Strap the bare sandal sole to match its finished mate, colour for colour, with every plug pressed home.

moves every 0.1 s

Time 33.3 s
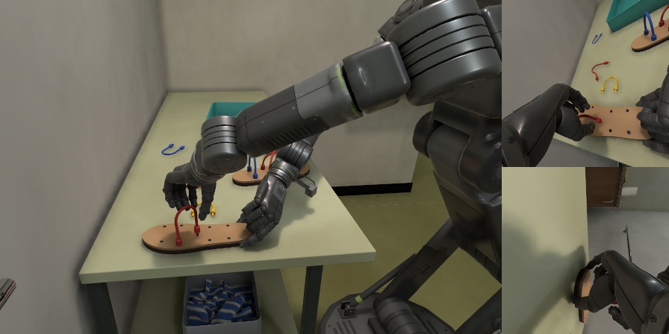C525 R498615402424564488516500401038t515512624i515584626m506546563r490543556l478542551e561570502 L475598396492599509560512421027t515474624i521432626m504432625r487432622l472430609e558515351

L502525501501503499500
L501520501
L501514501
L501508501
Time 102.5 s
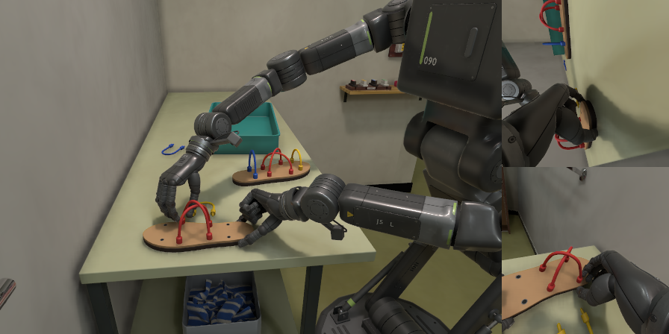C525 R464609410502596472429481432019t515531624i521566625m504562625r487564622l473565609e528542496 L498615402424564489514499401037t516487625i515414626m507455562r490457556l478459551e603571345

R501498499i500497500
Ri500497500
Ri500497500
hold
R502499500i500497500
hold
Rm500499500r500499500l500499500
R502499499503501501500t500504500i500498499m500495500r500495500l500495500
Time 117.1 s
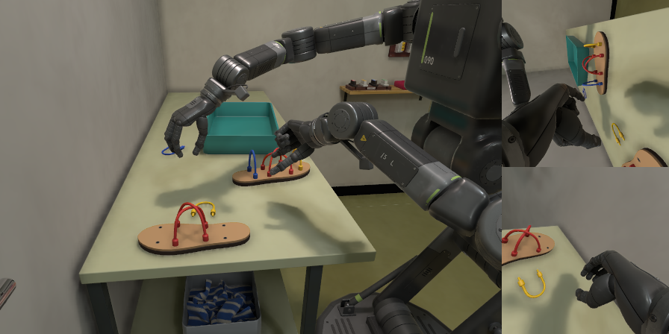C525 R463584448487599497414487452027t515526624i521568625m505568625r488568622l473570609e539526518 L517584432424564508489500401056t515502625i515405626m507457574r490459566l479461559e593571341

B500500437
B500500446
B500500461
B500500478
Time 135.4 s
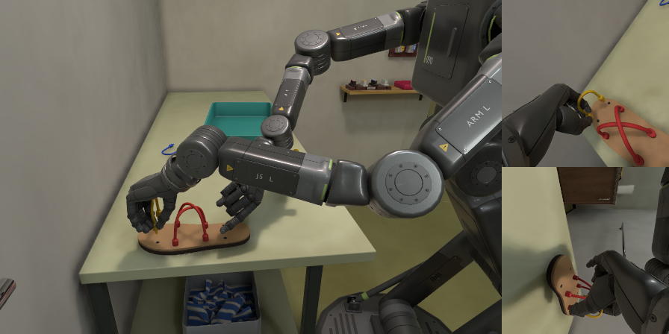C525 R488603401425565487517500401060t515496624i515598626m507543574r490540566l479539559e546530492 L455601391488599505592513464002t515461624i521442626m504447625r488450621l472448610e558561359

R495513499e506519494 L501501501
R492518499e509524492 L502502500501500501500
R492520499e510525489 L501502500501500501500
R492518500e509521488 L502503500501500501500
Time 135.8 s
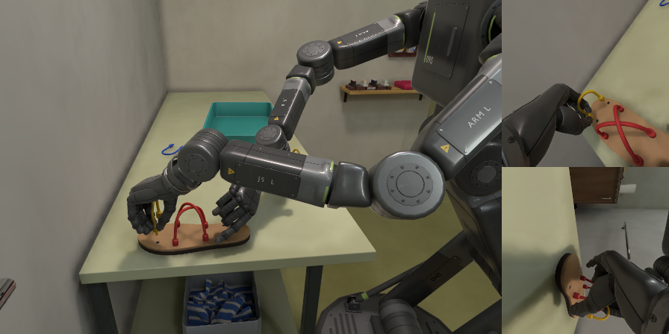C525 R485610400425565487517500401060t515496624i515598626m507543574r490540566l479539559e548537489 L455602391487599506592514464002t515461624i521442626m504447625r488450621l472448610e559562359

R494514500 L501502501501500501500
R496509500 L502501501501500501500
R499504501
hold
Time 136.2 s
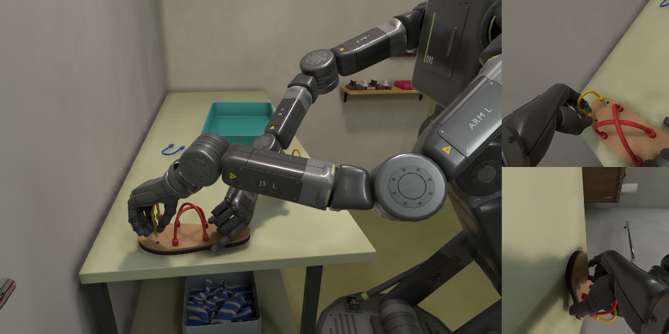C525 R483614400425565487517500402060t515496624i515598626m507543574r490540566l479539559e550542486 L455603391486599507592515464002t515461624i521442626m504447625r488450621l472448610e559563359

R501499501
hold
hold
Rt500506500i501497499 L501499501
L501500501
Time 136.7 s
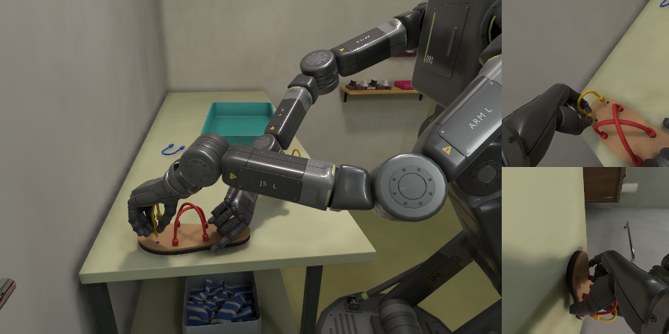C525 R483614400425565487517500401055t515499624i515595626m507543574r490540566l479539559e550542486 L455603391486599507592516464002t515461624i521442626m504447625r488450621l472448610e559563358

R501499501t500505500i500497500 L501501501500500501500
Rt500505500i500494500 L501501501501500501500
R501500501t500505500 L502502500501500501500
Rt500501500i500501500 L501501500501500501500
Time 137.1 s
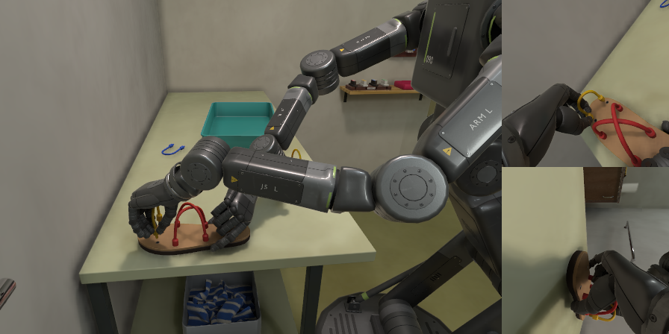C525 R483615400425565487517500401050t515503624i515592625m507543574r490540566l479539559e550542486 L455604391485599508592517465002t515461624i521442626m504447625r488450621l472448610e560563359

R502501501t500508501i500493501m500500499r500500499l500500499 L501501500
Rt501516500i501485501m500500497r500500497l500500497 L501500501
Rt501522499i501479500
Rt502522499m500500497r500500497l501501497
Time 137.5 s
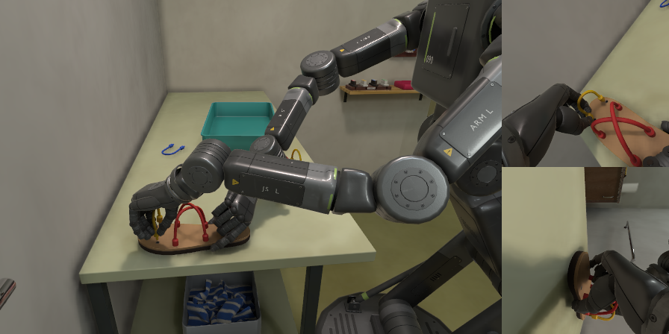C525 R483615400425564487517500401046t514505624i515590626m507543571r490540563l479540556e551542486 L455605391484598508592517465002t515461624i521442626m504447625r488450621l472448610e560564359

R501500500t502522499i501479499m500500497r500500497
Ri502480499m500500497r500500497l501501498
Rm500500497r500500497l500500498
hold
Rm500500497r500501497l500500498
L501499500500500501500
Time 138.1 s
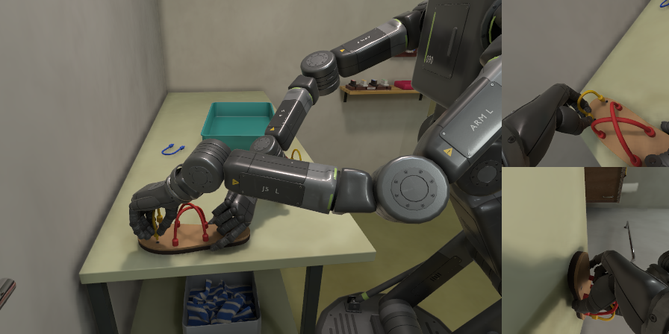C525 R483615400425564487517500401046t514505624i515589626m507543566r490540558l479541553e551542486 L455605391484598508592517465002t515461624i521442626m504447625r488450621l472448610e560564359

Rm500500497l500501498
Rm500501498r499501499 L502501500500500502500
L502502500500500502500
L502504500500500502500
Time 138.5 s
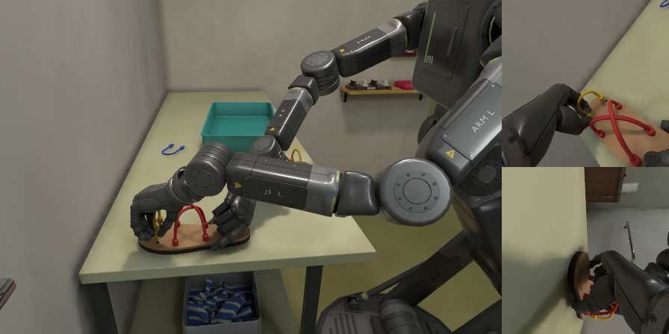C525 R483615400425564487517500401046t514505624i515589626m507544564r490541557l478541551e551542486 L456606390482598508591520465002t515461624i521442626m504447625r488450621l472448610e561564358

Rt503522499m500501499r500501499 L501503501
L501502501
L501501501
hold
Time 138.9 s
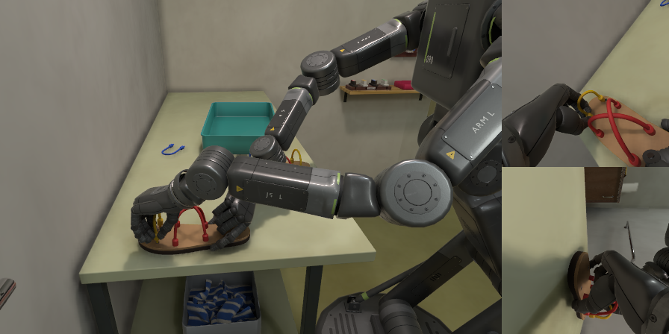C525 R483615400425564487517500401047t514505624i515589626m507545563r490542556l478541551e551542486 L455607390481598508591520465002t515461624i521442626m504447625r488450621l472448610e562565358

hold
L501499501
hold
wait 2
L501501501
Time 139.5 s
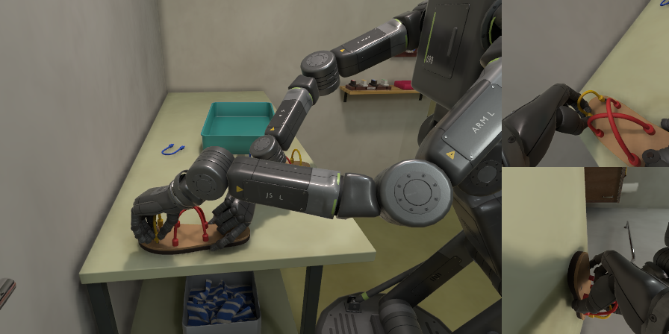C525 R483615400425564487517500401047t514505624i515589626m507545563r490542556l478541551e551542486 L455607390481598508591520465002t515461624i521442626m504447625r488450621l472448610e562565358

L502503500
L502506500
L502508499500500499500
L503511499t502485495i500510497
